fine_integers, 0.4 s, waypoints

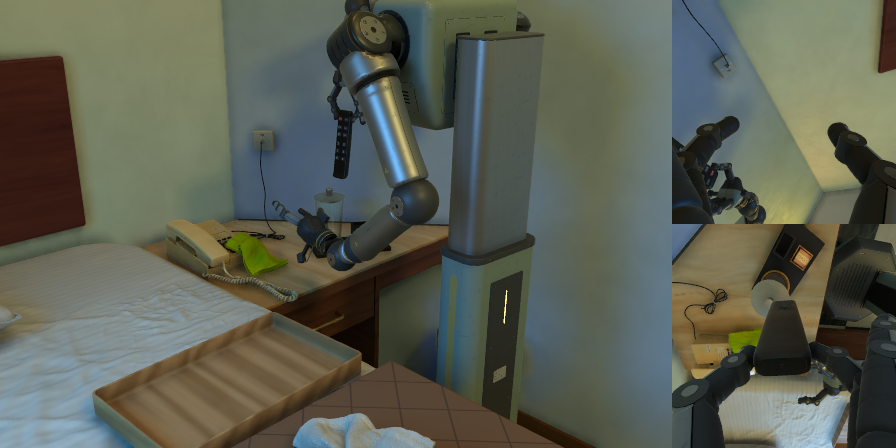R 504 -81 424, 0 9 -100, -97 -23 -2, 41, tips 0 -31 145, 23 83 144, 0 28 147, -23 80 145. L 403 195 219, 96 -1 28, -11 90 42, 81, tips 0 50 145, 23 -102 129, 0 -48 147, -23 -101 131. Base. Camera -1055 1197 809, 74 -59 -34, -62 -78 -1
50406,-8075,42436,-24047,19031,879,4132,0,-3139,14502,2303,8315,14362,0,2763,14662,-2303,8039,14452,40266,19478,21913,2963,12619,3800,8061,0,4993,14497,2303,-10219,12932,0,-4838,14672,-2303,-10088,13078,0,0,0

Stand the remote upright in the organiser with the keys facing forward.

51090,-12256,40861,-28084,13332,-736,2651,0,-1781,14199,2303,8749,14130,0,674,14055,-2303,8080,14434,40254,19487,21935,2964,12623,3801,7972,0,4874,14522,2303,-10215,12925,0,-4830,14680,-2303,-10315,12855,6,-6,0
